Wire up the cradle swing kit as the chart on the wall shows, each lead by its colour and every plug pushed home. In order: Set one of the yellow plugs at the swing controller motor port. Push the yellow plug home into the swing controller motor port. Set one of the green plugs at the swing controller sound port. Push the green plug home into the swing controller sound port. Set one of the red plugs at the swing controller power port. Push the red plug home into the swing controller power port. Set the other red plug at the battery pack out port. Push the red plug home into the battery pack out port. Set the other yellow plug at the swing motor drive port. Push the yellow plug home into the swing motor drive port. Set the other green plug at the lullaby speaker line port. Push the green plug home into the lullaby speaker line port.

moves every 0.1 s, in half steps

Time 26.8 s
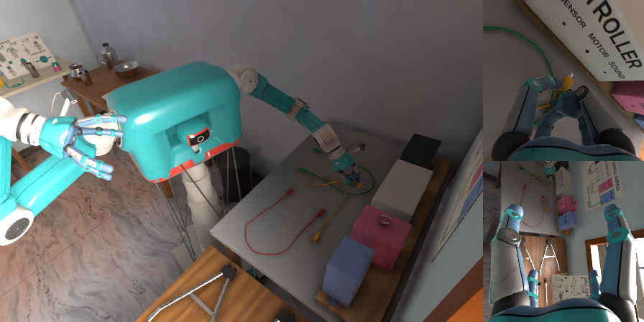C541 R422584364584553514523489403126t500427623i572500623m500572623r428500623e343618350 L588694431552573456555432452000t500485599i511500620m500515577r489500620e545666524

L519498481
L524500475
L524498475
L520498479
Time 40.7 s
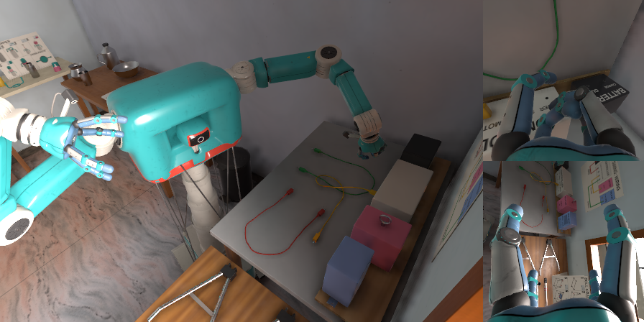C541 R422584364583553514523489403126t500427623i572500623m500572623r428500623e343618350 L607680455532590530480476595000t500485598i522500624m500515576r479500624e568605502

L468498576516452531500e499488506
L467494566516456528500e499492506
L466488556512460526500e500490504
L465486549511462525500e499488506
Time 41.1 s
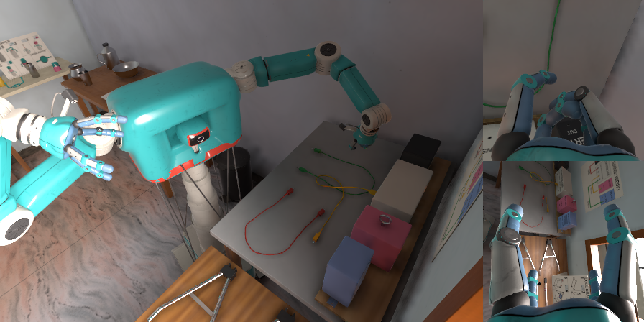C541 R422584364583553514523489403126t500427623i572500623m500572623r428500623e343618350 L599679469501590544458461582000t500485599i522500624m500515576r479500624e568603504

L469482540509466524500e499492506
L470482533508470521500e500494504
L475482527506472520500e500496504
L476482520505476519500e498492503
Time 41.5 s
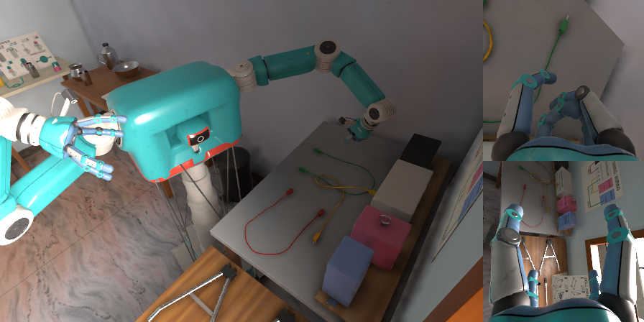C541 R422584364584553514523489403126t500427623i572500623m500572623r428500623e343618350 L592675475477586546448449568000t500485600i522500624m500515576r479500624e567601506

L478482517504478516500
L480482514503482514500
L486484512503486511500
L489486510504488509500
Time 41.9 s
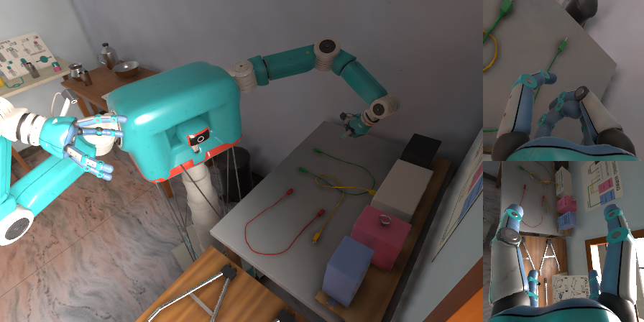C541 R422584364583553514523489403126t500427623i572500623m500572623r428500623e343618350 L588672478463582544445442560000t500485598i522500624m500515576r479500624e567600507

L490490505502490508500
L493492503501494505500e499496497
Le500496496
L499496502
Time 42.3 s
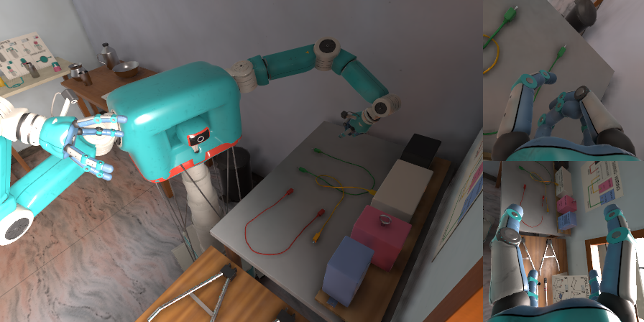C541 R422584364583553514523489403126t500427623i572500623m500572623r428500623e343618350 L587671478459580544445440558000t500485599i522500624m500515576r479500624e567599507

hold
hold
L496502502500498500500
L486520512500496500500
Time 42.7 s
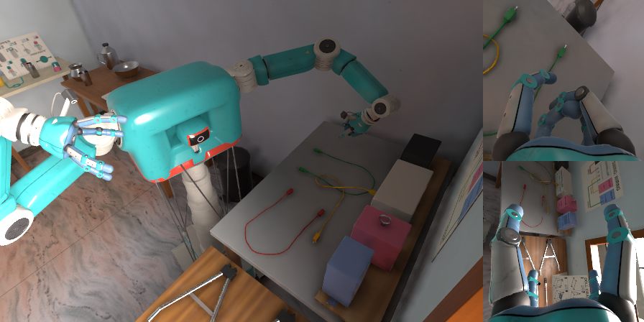C541 R422584364584553514523489403126t500427623i572500623m500572623r428500623e343618350 L586672479458580543444440557000t500485598i522500624m500515576r479500624e567600507

L474542524498494499500
L464564537497492501500
L458578542499492502500
L459574541500492500500
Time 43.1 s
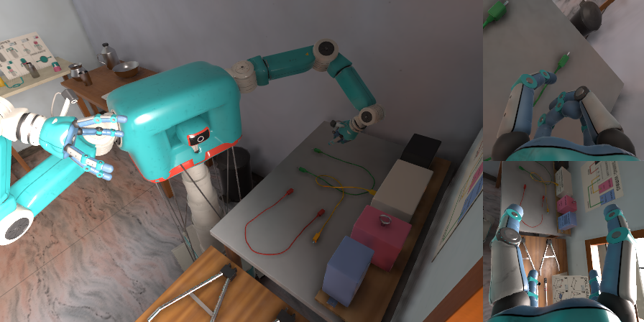C541 R422584364583553514523489403126t500427623i572500623m500572623r428500623e343618350 L578687486456580541442440554000t500485599i522500624m500515576r479500624e567603513

L464562532500492500500
L473546526500494500500e499510509
L481532519500496500500e500506504
L490516508e500504500
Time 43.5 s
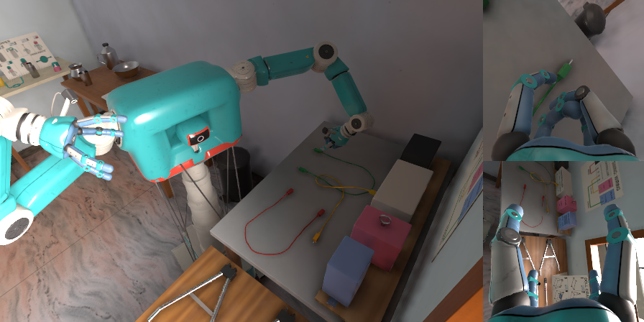C541 R422584364584553514523489403126t500427623i572500623m500572623r428500623e343618350 L573696491454580539439440552000t500485600i522500624m500515576r479500624e567605515

L495504504
hold
hold
L493510508
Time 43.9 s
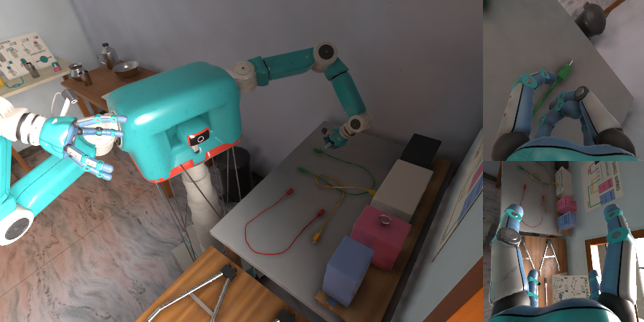C541 R422584364584553514523489403126t500427623i572500623m500572623r428500623e343618350 L573697491454580539439440552000t500485598i522500624m500515576r479500624e567606515

L487522513
L482528517
L482528517498498499500
L485524514
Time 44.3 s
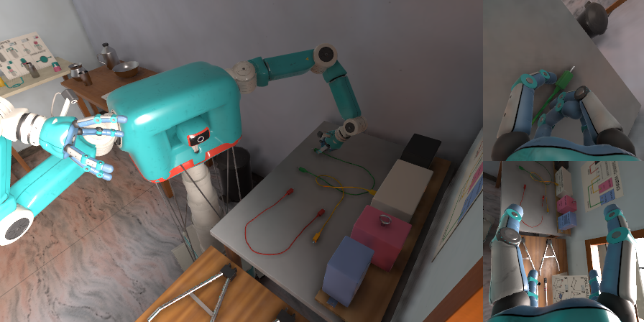C541 R422584364583553514523489403126t500427623i572500623m500572623r428500623e343618350 L569703495454580538439440552000t500485599i522500624m500515576r479500624e567608516

L488516512
hold
L496500502
hold
hold
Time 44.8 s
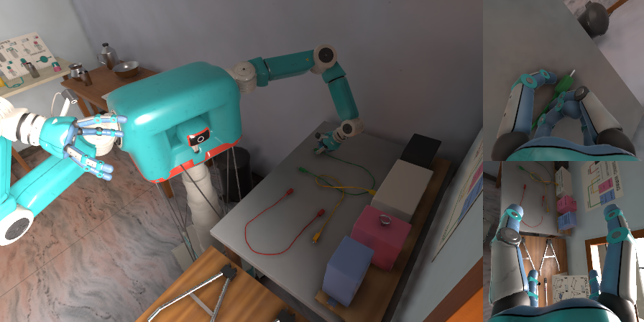C541 R422584364584553514523489403126t500427623i572500623m500572623r428500623e343618350 L568705496454580538439440552000t500485598i522500624m500515576r479500624e567608517

L502500501502502501500
L502504501
hold
hold
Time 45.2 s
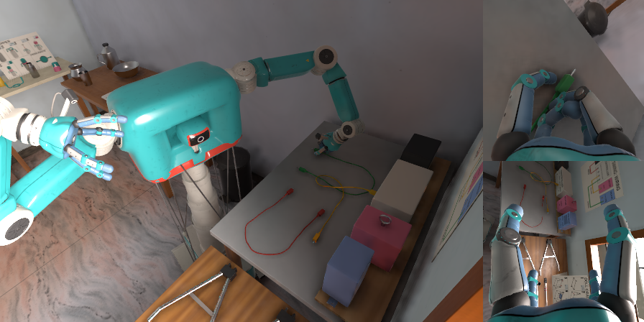C541 R422584364583553514523489403126t500427623i572500623m500572623r428500623e343618350 L568706496454580539439440552000t500485599i522500624m500515576r479500624e567609516

L497498501r500500499
hold
Li491500500r508500500
Li485500495r515500494
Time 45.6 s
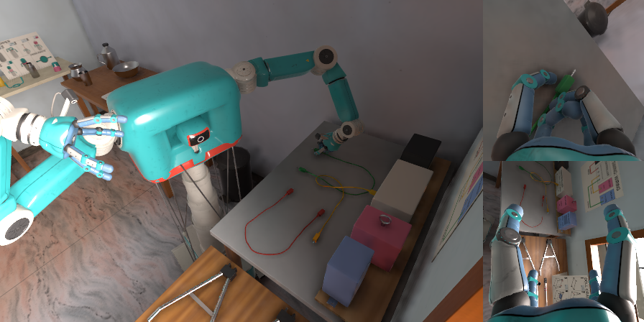C541 R422584364584553514523489403126t500427623i572500623m500572623r428500623e343618350 L568706496454580539439440552000t500485599i521500624m500515576r480500623e567609516

Li481500491r517500493
Li482500490r517500491
Li483500489r516500490
Li483500489r517500489
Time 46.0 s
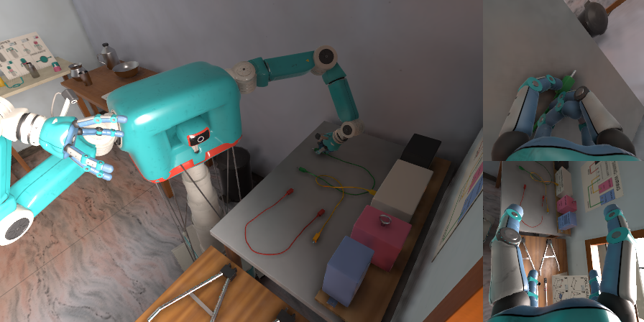C541 R422584364584553514523489403126t500427623i572500623m500572623r428500623e343618350 L568706496454580539439440552000t500485598i511500621m500515576r489500620e567609516

hold
hold
hold
hold
L502480497
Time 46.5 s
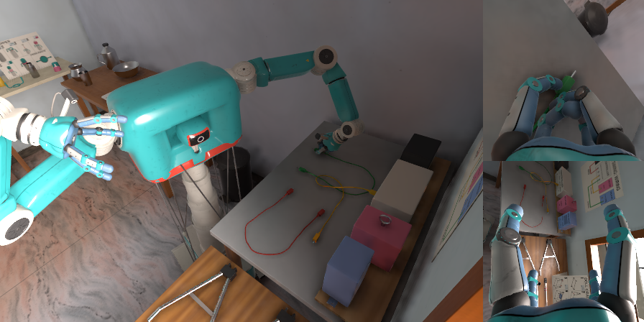C541 R422584364583553514523489403126t500427623i572500623m500572623r428500623e343618350 L568705496454580539439440552000t500485598i511500620m500515576r489500620e567609516

L502460489500502500500
L502450478500512500500
L499448467500526500500
L498456457500538500500
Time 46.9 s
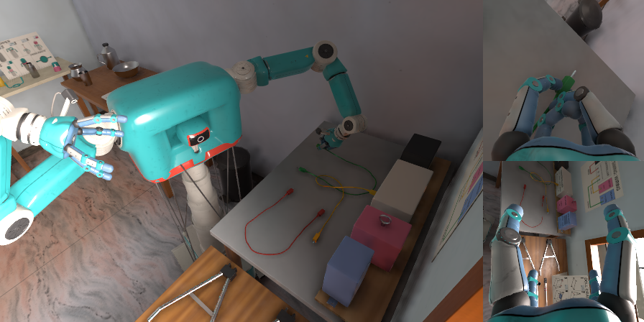C541 R422584364584553514523488403126t500427623i572500623m500572623r428500623e343618350 L569695490460580545447440560000t500485598i511500620m500515576r489500620e566605516

L497466454500548500500e505488461
L496474456500552500500e505492456
L495478457501554498500e504490455
L494482459500554500500
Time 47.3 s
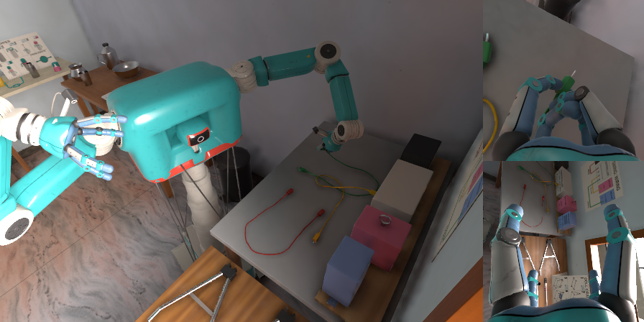C541 R422584364583553514523489403126t500427623i572500623m500572623r428500623e343618350 L569690480480580557473440575000t500485599i511500620m500515576r489500620e568603507

L496484460500554500500
L496486460500554500500
L496488460500554500500
L495490462500554500500
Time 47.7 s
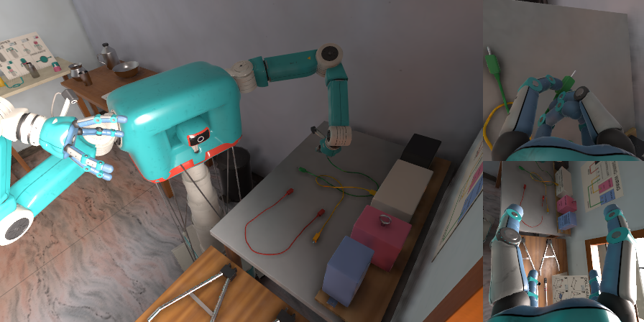C541 R422584364583553514523489403126t500427623i572500623m500572623r428500623e343618350 L569688472504580560505440580000t500485598i511500620m500515576r489500620e568603499

L495492462500554500500
L497492463500554500500
L496494465498554499500
L496494465498554499500e496494472
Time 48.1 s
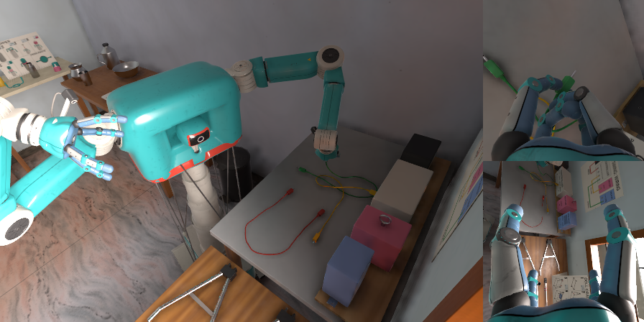C541 R422584364583553514523489403126t500427623i572500623m500572623r428500623e343618350 L568687463528580553537440571000t500485598i511500620m500515576r489500620e567602493

L496496465500554500500e497492475
L497496463501554498500e496496476
L497498466501554498500e498496485
L497498466500554500500e497494486
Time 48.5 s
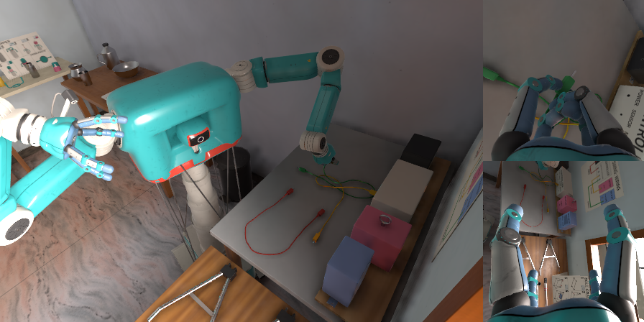C541 R422584363583553514523489403126t500427623i572500623m500572623r428500623e343618350 L569687455547580538562439550000t500485599i511500620m500515576r489500620e567601488

L500496465498556499500e499492495
L499498467500554500500
L500500465500554500500
L501502463500554500500
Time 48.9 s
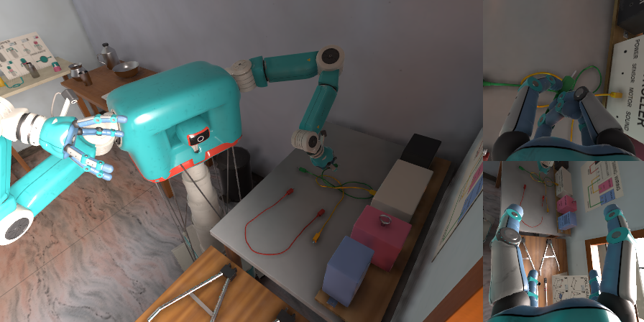C541 R422584364583553514523489403126t500427623i572500623m500572623r428500623e343618350 L569687446558580516577440521000t500485598i511500620m500515576r489500620e566600487

L503502464498554499500
L503502464498554499500
L503502464500554500500
L506504464500554500500
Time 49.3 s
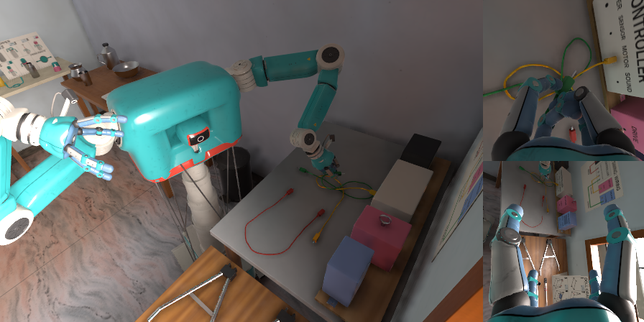C541 R422584364584553514523489403126t500427623i572500623m500572623r428500623e343618350 L570688437560579492579439489000t500485598i511500620m500515576r489500620e567599489

L507506462500554500500e500492512
L510508460500552500500
L513508456498550499500
L513512459497546501500
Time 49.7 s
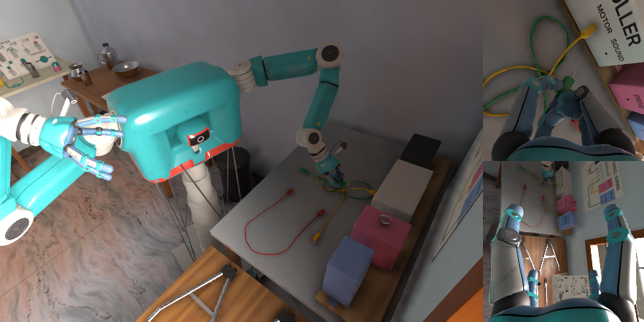C541 R422584364584553514523489403126t500427623i572500623m500572623r428500623e343618350 L572691428553579470569439461000t500485599i511500620m500515575r489500620e567598491

L516514463499538502500
L519516465500526500500
L519518469500514500500
L511510481
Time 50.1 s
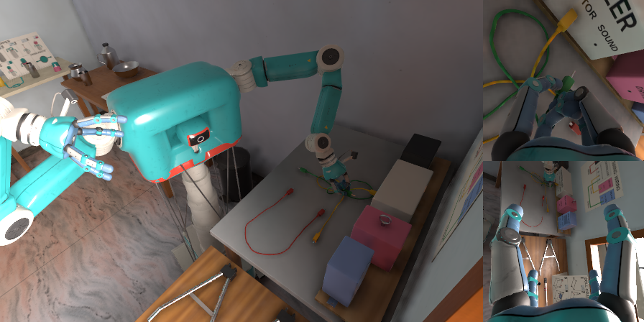C541 R422584364584553514523489403126t500427623i572500623m500572623r428500623e343618350 L576695420547580461561439449000t500485598i511500620m500515576r489500620e567600490

hold
L499496502498500499500
hold
hold
L500498500
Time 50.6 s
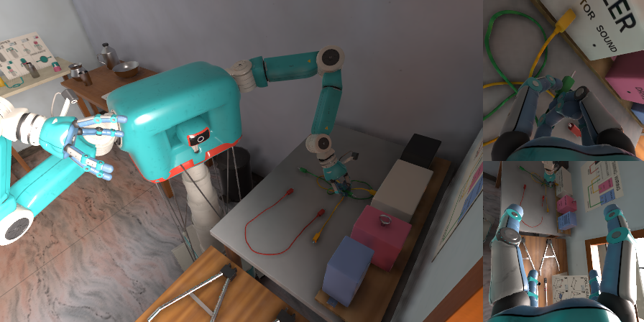C541 R422584364583553514523489403126t500427623i572500623m500572623r428500623e343618350 L576695420547579461561439450000t500485599i511500620m500515576r489500620e567601490

hold
hold
hold
L512498488
L525498478
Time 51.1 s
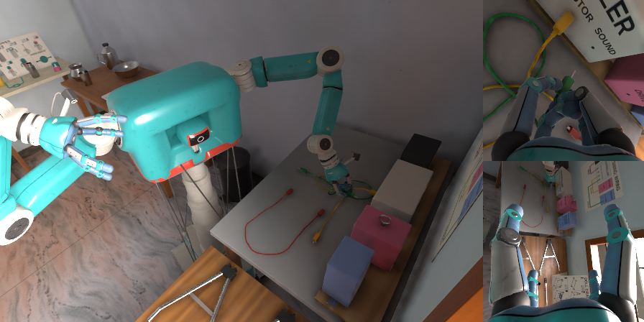C541 R422584364584553514523488403126t500427623i572500623m500572623r428500623e343618350 L578695418547579461561439450000t500485598i511500620m500515576r489500620e567601489

L532498470498502499500
L532498470
L525498478499500497500
L518498483
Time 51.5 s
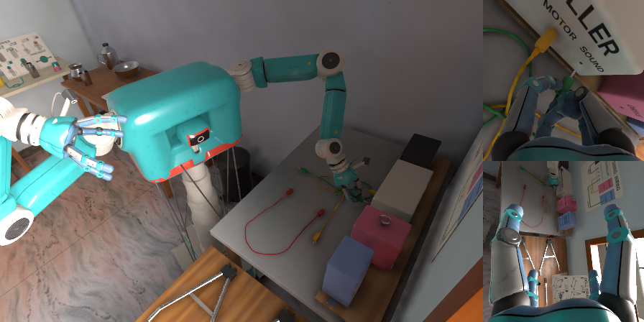C541 R422584364584553514523489403126t500427623i572500623m500572623r428500623e343618350 L584695413548578460560438450000t500485598i511500620m500515576r489500620e566602485

L510498492
hold
hold
hold
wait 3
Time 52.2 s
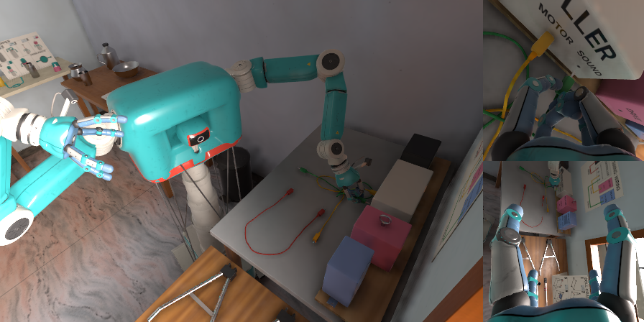C541 R422584364583553514523489403126t500427623i572500623m500572623r428500623e343618350 L585695412548578460560438450000t500485598i511500620m500515576r489500620e566602484

hold
L500496500
L504496498500502500500
L508496495500504500500
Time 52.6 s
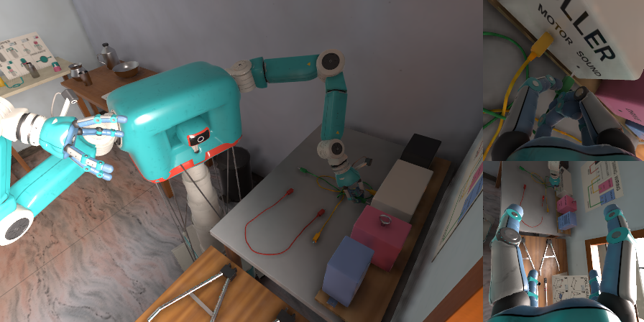C541 R422584364584553514523489403126t500427623i572500623m500572623r428500623e343618350 L585695412547578460560438449000t500485598i511500620m500515576r489500620e566602484

L510496492
L511496490
L515496486
L519496484
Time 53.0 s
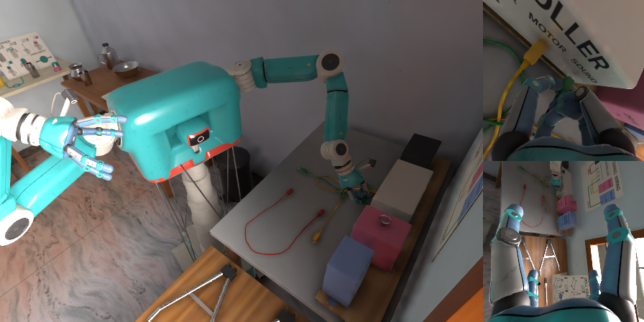C541 R422584364584553514523489403126t500427623i572500623m500572623r428500623e343618350 L588695410547579460559438448000t500485599i511500620m500515575r489500620e566602483

L516496489
L508496495
L507496497
hold
hold
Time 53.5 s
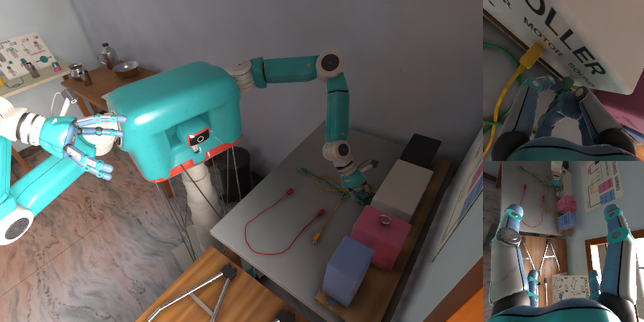C541 R421584364584553514523488403126t500427623i572500623m500572623r428500623e343618350 L589695409547579460559438448000t500485598i511500620m500515576r489500620e565602482

Li509500499r491500499
hold
Li509500499r491500499
Li509500501r491500501
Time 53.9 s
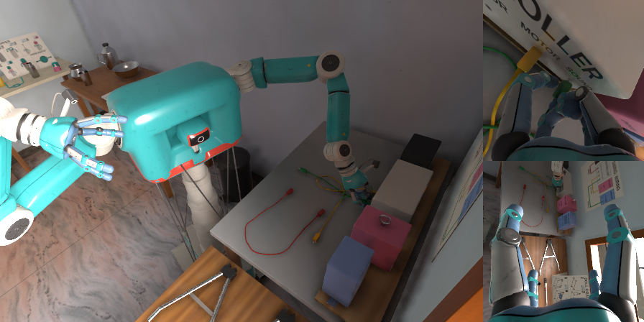C541 R422584363583553514523489403126t500427623i572500623m500572623r428500623e343618350 L590695408547578459559438449000t500485599i519500619m500515575r481500618e565602482

Li502500503r497500503
Li498500503r502500503
Li496500503
Li497500502r503500502
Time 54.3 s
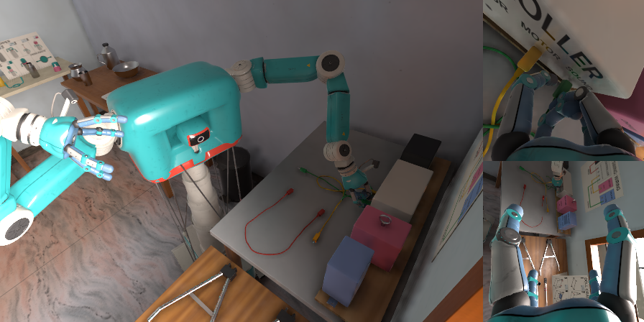C541 R422584364583553514523489403126t500427623i572500623m500572623r428500623e343618350 L590695408547578459559438449000t500485598i519500622m500515575r481500622e565602482

hold
hold
hold
L495498504
L481500516501498503500
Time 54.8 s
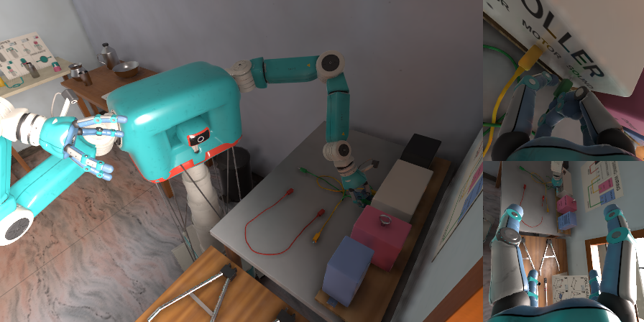C541 R422584364583553514523489403126t500427623i572500623m500572623r428500623e343618350 L589695409547579460559438449000t500485598i518500623m500515575r481500623e565602482

L467502527502498504500
L473500521
hold
hold
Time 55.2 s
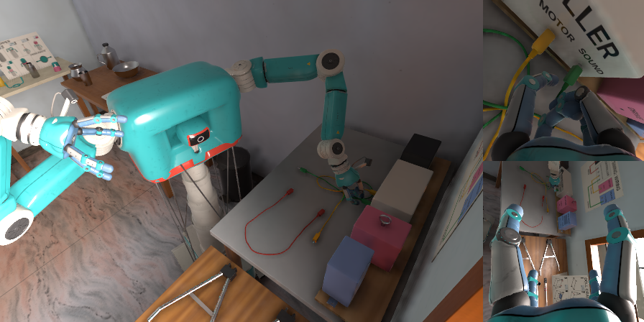C541 R422584364584553514523489403126t500427623i572500623m500572623r428500623e343618350 L585696412546580461561439449000t500485598i518500623m500515575r482500623e566602484

hold
L499496502i491500500r509500500
hold
Li491500500r509500500
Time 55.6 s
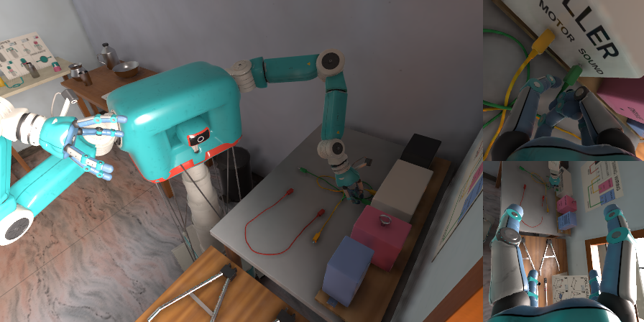C541 R422584364584553514523489403126t500427623i572500623m500572623r428500623e343618350 L585696412546580461561440448000t500485598i512500624m500515575r488500623e566602484

Li494500500r507500500
Lr504500500
hold
Li496500498r503500499
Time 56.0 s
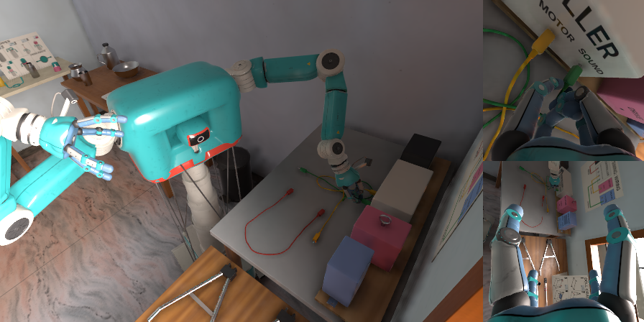C541 R422584364584553514523489403126t500427623i572500623m500572623r428500623e343618350 L585696412546580461561440448000t500485599i509500624m500515575r492500624e566602484

Li494500497r505500498
Li493500496r506500497
Li492500495r507500496
Li491500495r508500496
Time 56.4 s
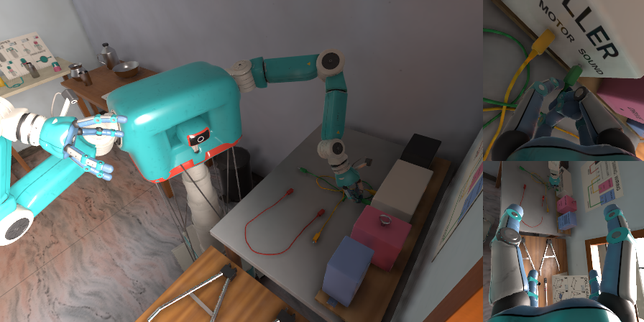C541 R422584364583553514523489403126t500427623i572500623m500572623r428500623e343618350 L585696412546580461561439449000t500485598i508500623m500515575r493500623e566602484

Li491500494
hold
L503496499
L508496495e497496489
